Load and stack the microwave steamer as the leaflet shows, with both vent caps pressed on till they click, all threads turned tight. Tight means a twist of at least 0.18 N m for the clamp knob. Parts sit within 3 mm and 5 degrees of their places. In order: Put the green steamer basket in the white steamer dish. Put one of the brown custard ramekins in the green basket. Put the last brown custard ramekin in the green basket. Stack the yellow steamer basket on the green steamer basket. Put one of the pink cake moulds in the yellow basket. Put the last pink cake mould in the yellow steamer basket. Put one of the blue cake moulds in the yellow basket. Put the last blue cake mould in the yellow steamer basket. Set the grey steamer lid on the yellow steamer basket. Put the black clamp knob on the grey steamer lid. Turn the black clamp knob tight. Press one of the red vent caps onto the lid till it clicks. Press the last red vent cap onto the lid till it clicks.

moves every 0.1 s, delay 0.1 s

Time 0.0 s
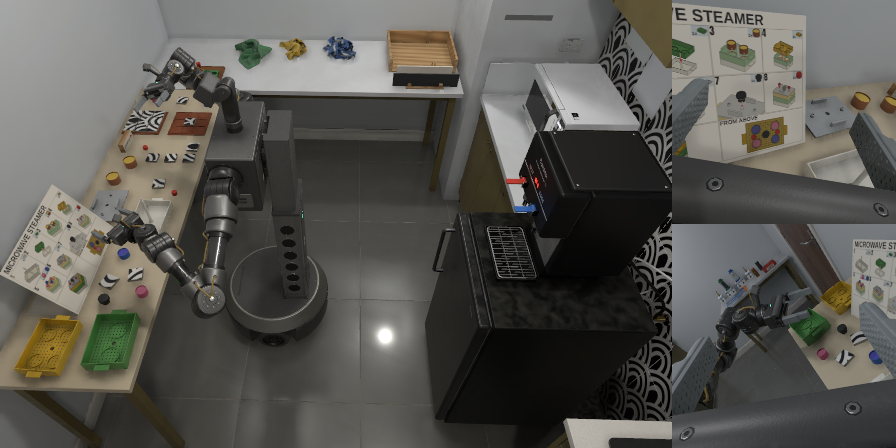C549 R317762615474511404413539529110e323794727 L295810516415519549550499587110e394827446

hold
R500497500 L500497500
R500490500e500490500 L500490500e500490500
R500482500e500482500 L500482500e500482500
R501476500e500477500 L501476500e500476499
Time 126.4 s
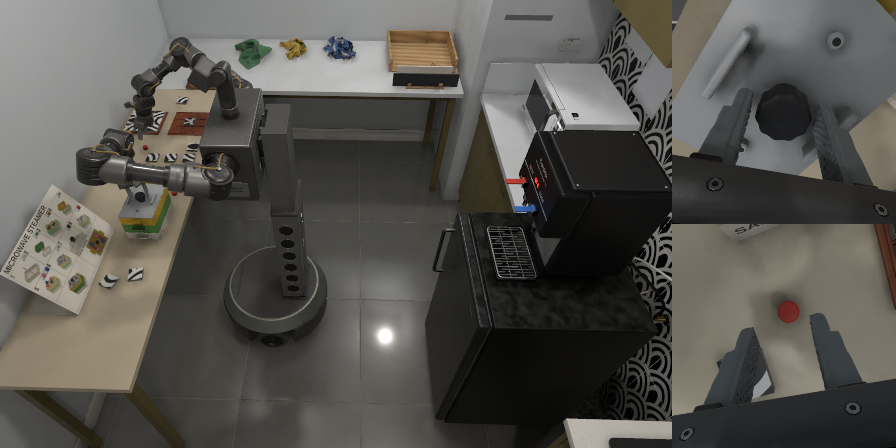C549 R258863701466594504513500599040e326769729 L296845580500600500418500443047e304752524

L501500500501449500500
L500500499500467500500
L500500499500488500500
hold
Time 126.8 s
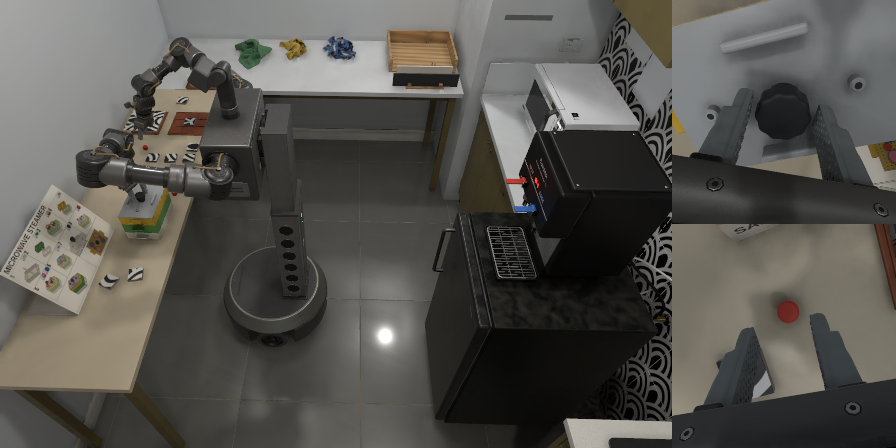C549 R258863701466594504513500599040e326769729 L296845579500600500454500411047e304754523

L500500501500500500488
L500500500
Le501496501
hold
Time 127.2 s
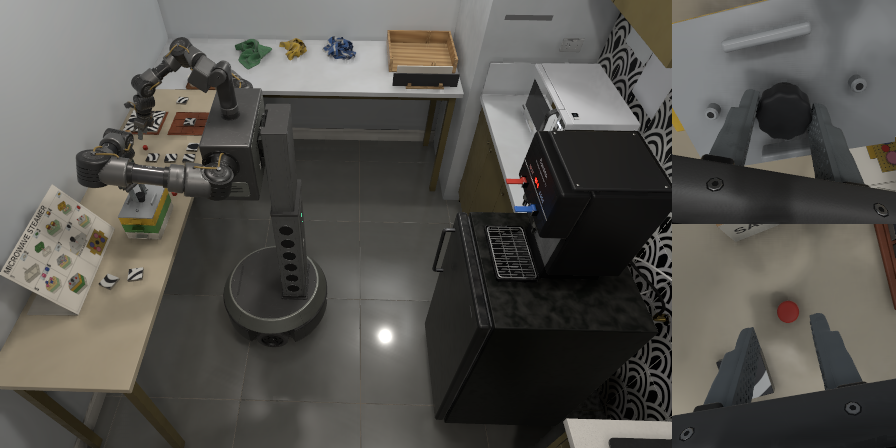C549 R258863701466594504513500599040e326769729 L296845580500600500454500411039e304754523

hold
L500500499500500500495
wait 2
L500500500500523500500
L500500500500545500500
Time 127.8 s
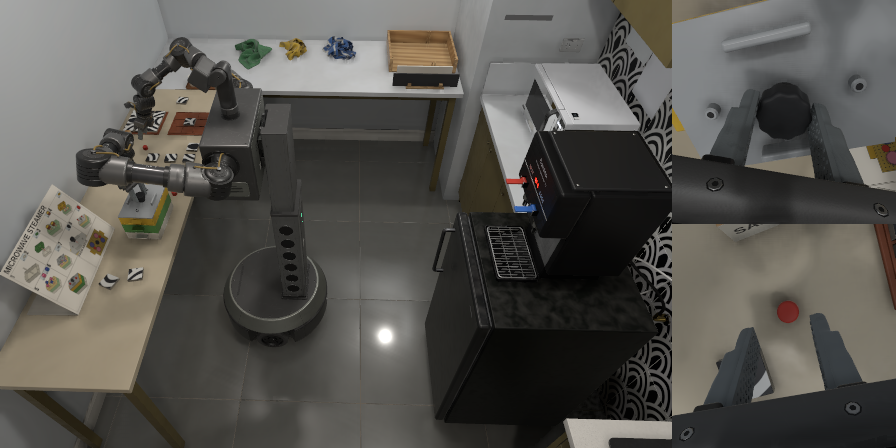C549 R258863701466594504513500599040e326769729 L296845580500600500444500417038e304753524

L501500500500555500500
L501500499500554500500e502492502
L500500499500555500500
L501500499499555500500e503490505
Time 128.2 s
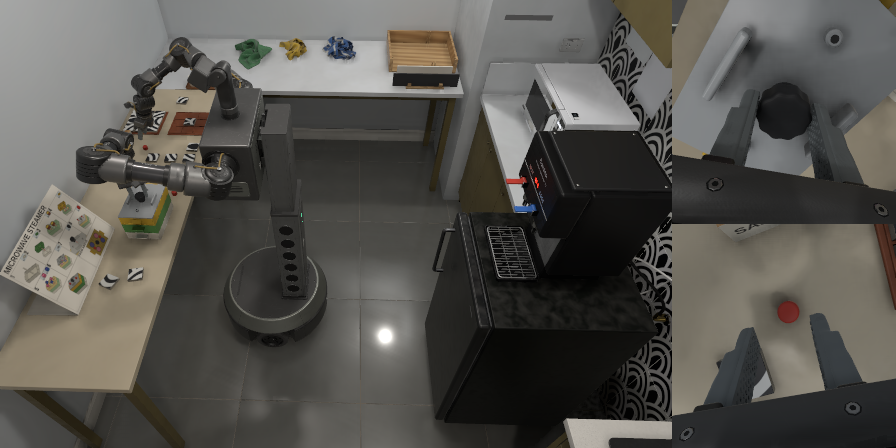C549 R258863701466594504513500599040e326769729 L296845580500600500401500483038e305750524

L500500499499556500500
L500500499500556500500
L500500499500555501500e503491504
L500500499500555501500
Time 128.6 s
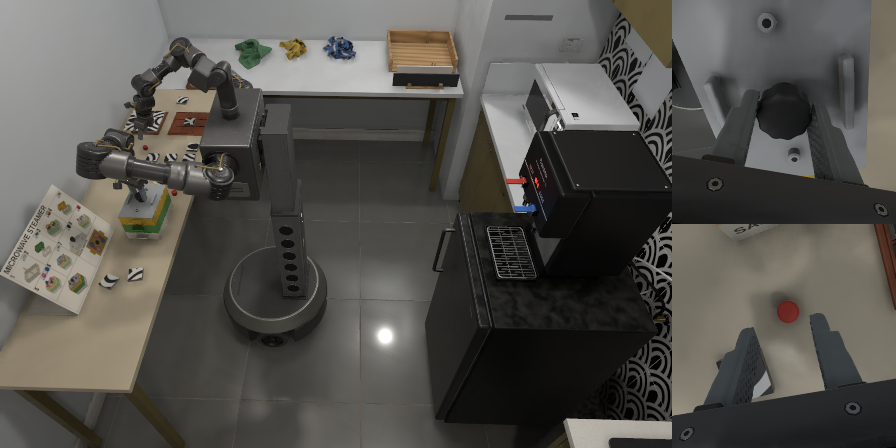C549 R258863701466594504513500599040e326769729 L296845580500600500420500560038e306746526

L500500499500554501500
L500500499500555501500e503491505
L500500499500556501500
L500500499500556501500
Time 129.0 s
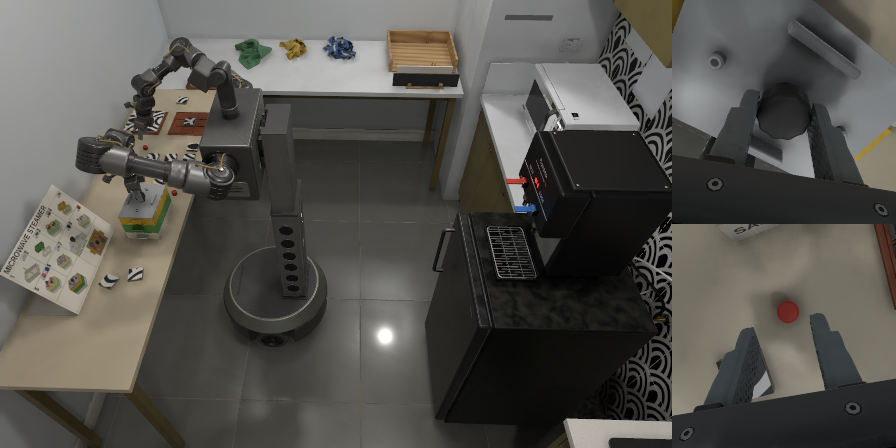C549 R258863701466594504513500599040e326769729 L296845580500600500488500599038e307743528

L500500499500555500500e504491505
L500500499500555500500
L500500499500555500500
L500500499500555500500
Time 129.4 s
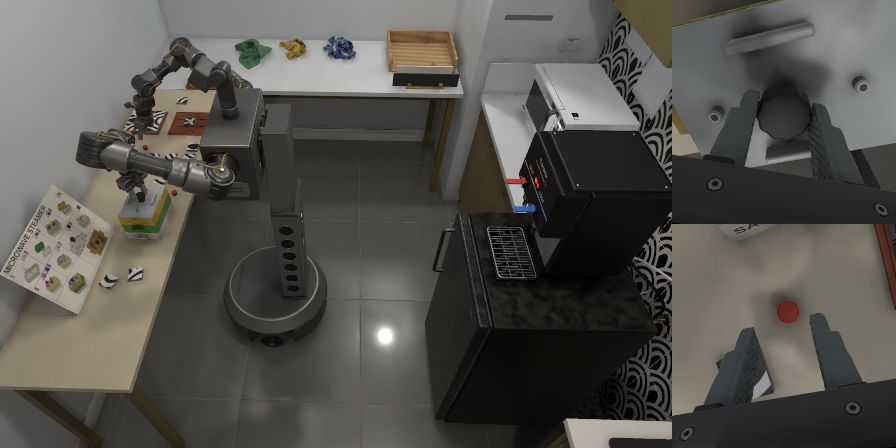C549 R258863701466594504513500599040e326769729 L296845580500600500564500577038e308740530

L500500499500555501500e504491507
L500500499500555501500
L500500499499554500500e501497503
L500500499499556501500
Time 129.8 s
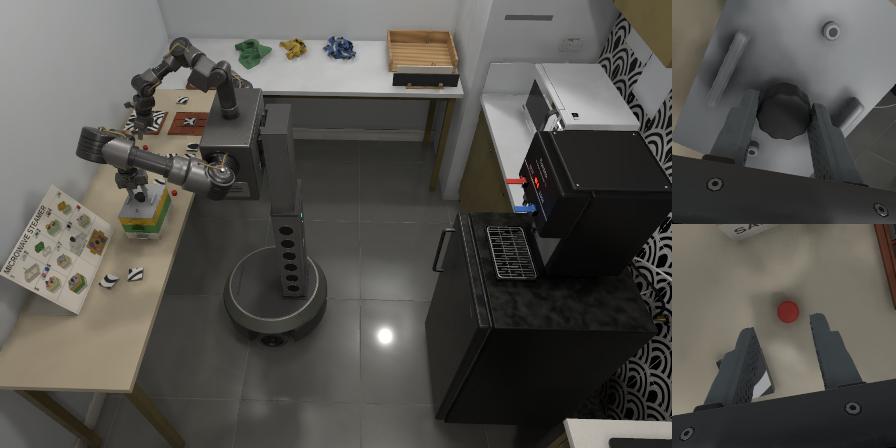C549 R258863701466594504513500599040e326769729 L296845580500600501600500507038e309737531

L500500499500555501500
L500500500500555501500e499502500
L500500500500555501500e498505498
L500500500500556501500
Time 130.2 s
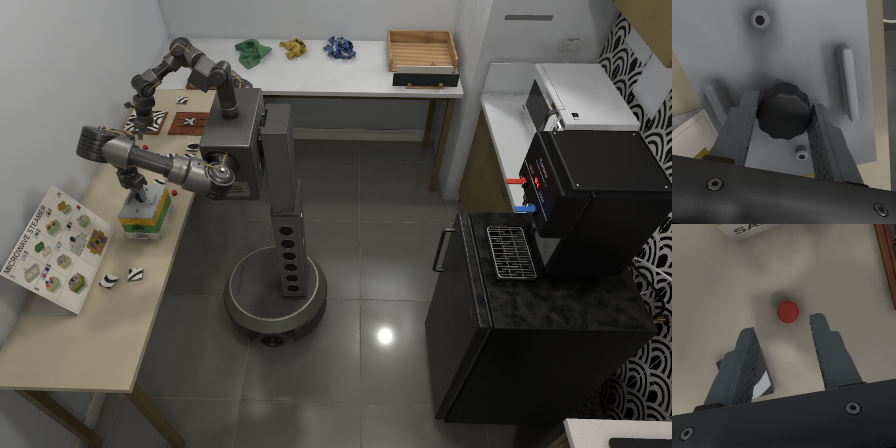C549 R258863701466594504513500599040e326769729 L296845580500600500574500433038e309737532

L500500500500555500500
L500500500500551500500
L500500499500533500500
L500500499500512500500
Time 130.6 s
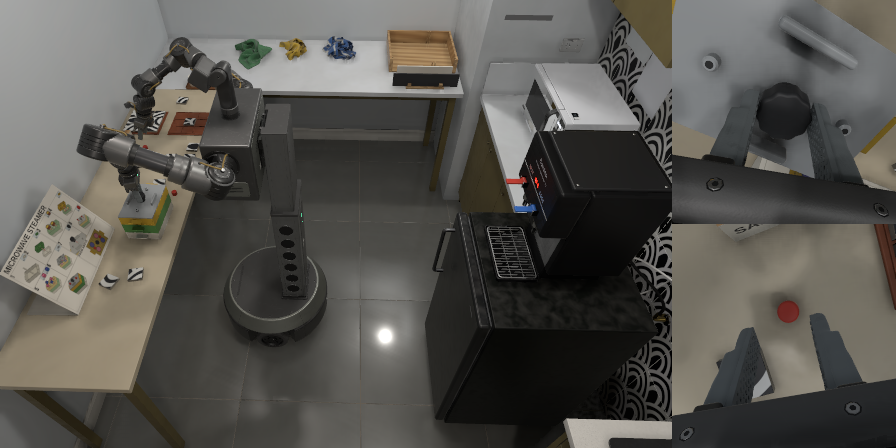C549 R258863701466594504513500599040e326769729 L296845580500600500515500401038e310735533

hold
hold
L500500499500500500510
L500500499500500500509
hold
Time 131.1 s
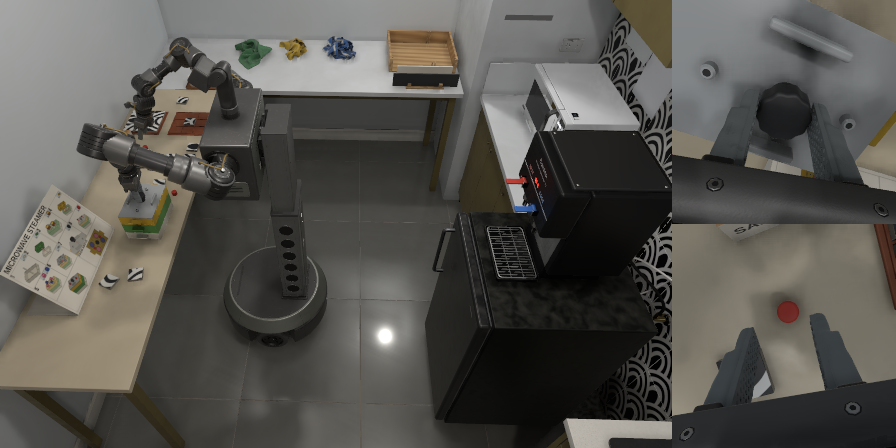C549 R258863701466594504513500599040e326769729 L296845580500600500513500401048e310735533

hold
L501500501500496500500
L501500501500477500500
L500500500500457500500
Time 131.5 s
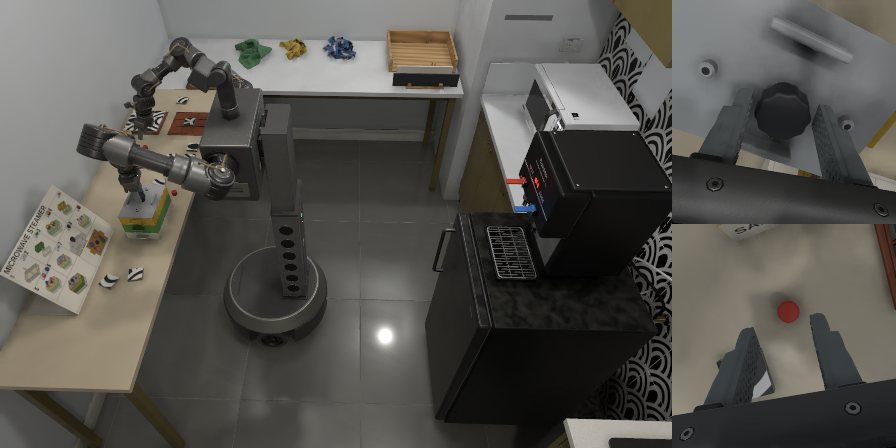C549 R258863701466594504513500599040e326769729 L296845580500600500527500404047e310736533

L500500499500448500500e497506495
L500500499500446500500
L500500500500445500500
L500500501500445500500
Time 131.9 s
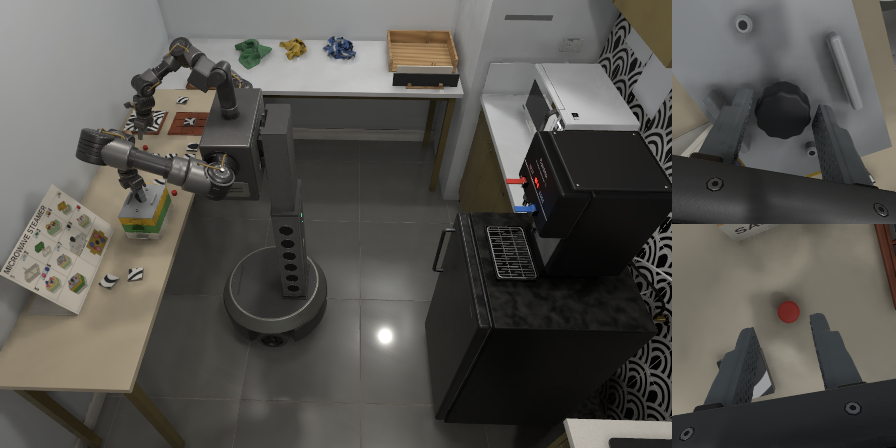C549 R258863701466594504513500599040e326769729 L296845579500600500587500451047e308739530

L500500500500445500500e497507495
L500500500500446501500
L501500500500445501500
L501500500501445500500e498506495
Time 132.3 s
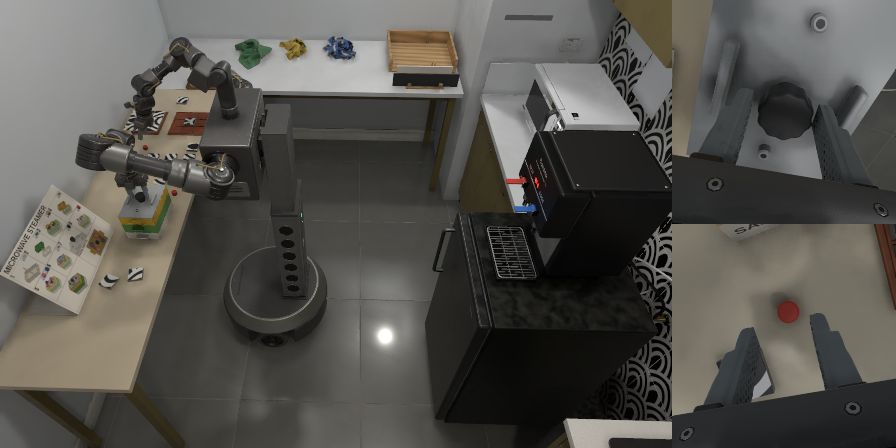C549 R258863701466594504513500599040e326769729 L296845580499600500596501529047e307743528

L500500499501445500500
L500500500500445500500
L500500500500445500500
L500500500500445500500
